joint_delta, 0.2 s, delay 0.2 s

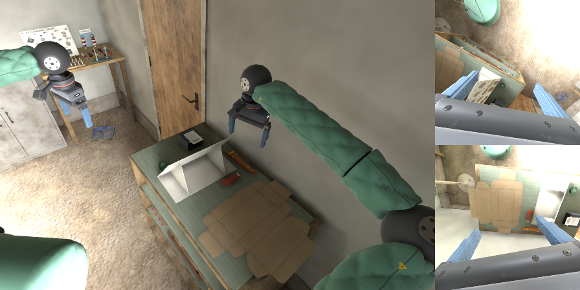R joints 110 27 -89 95 -71 98 -110, 751 -3 589, 0 0 -100, 0 100 0, 110. L joints 21 112 0 125 120 -96 32, 473 506 611, 0 0 -100, 0 100 0, 110. Torso joints 898. Base. Camera 151 -252 1135, 63 38 -68, 55 -83 4

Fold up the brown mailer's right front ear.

R499497499497500500499500 L498499499498499500498500 B480457515
